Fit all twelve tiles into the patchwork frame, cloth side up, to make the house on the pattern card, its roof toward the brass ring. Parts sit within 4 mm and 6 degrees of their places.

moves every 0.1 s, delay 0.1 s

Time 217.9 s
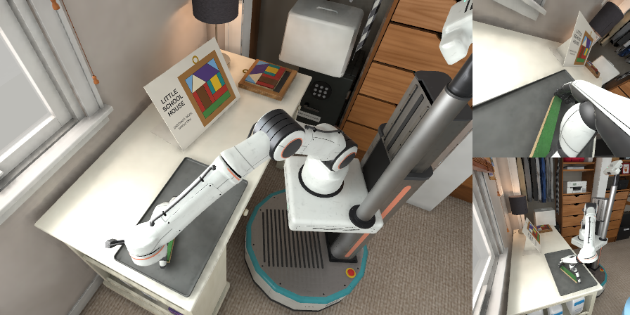C553 R452740354503600500508500600136t521466665i530665668m506664670r482661666l460659638e532635371

R501500501t500503501i500497500m500500498
Rt500507502i500495501m500498500
Rm500497500
Rt500509503i500491505m500492504r500495503l500496503
Ri500490506
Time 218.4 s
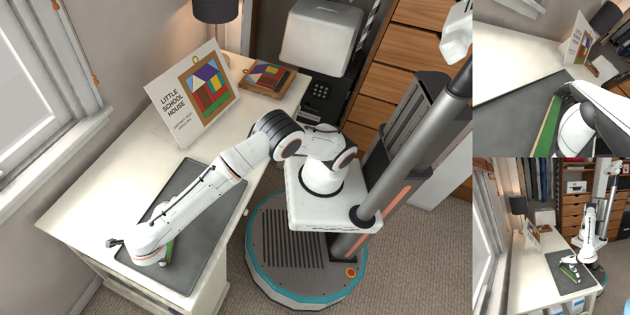C553 R452740354504600500509500600136t522468666i530665666m506665668r482660666l460657639e532636371

hold
hold
R501490500
R501480501
R502473503
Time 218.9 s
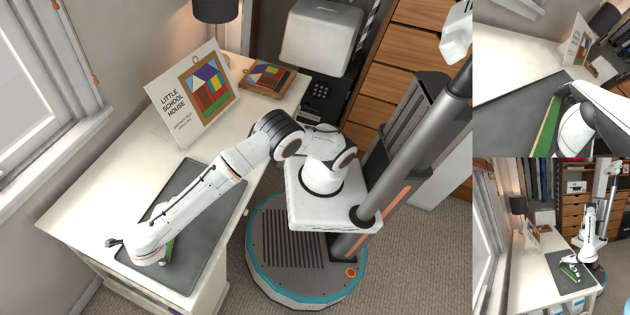C553 R452737354504600500509499600136t522468666i530665668m506664670r482656669l460653642e532635371

R505473509
R512478521500501500500
R520482533500502500500
R525488541500502500500
R526493545500502500500
